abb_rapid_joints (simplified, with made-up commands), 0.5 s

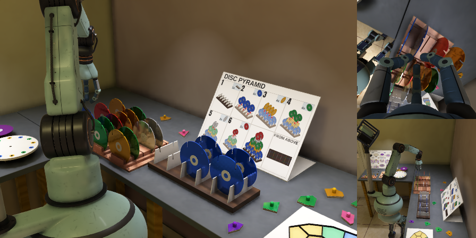R joints 26 18 96 7 56 47, 449 -206 167, 5 1 -100, 24 -97 0, 19, tips 0 -17 147, 16 9 147, -15 9 147. Torso joints 257. Base. Camera -989 232 687, 79 -47 -38, -51 -86 1
MoveAbsJ [25.6,18.3,96.1,6.8,55.7,47.3], v10, fine, tool0;
g_MoveTo 19.5;
Set_thumb [0.0,-17.4,146.8];
Set_index [15.8,8.6,146.9];
Set_middle [-15.2,9.3,146.9];
Set_torso [257.1];
Set_base [0.0,0.0,0.0];

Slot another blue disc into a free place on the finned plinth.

MoveAbsJ [25.0,19.9,96.1,7.3,53.6,47.2], v40, fine, tool0;
g_MoveTo 19.3;
Set_index [15.8,8.5,147.0];
Set_middle [-15.6,9.3,147.1];
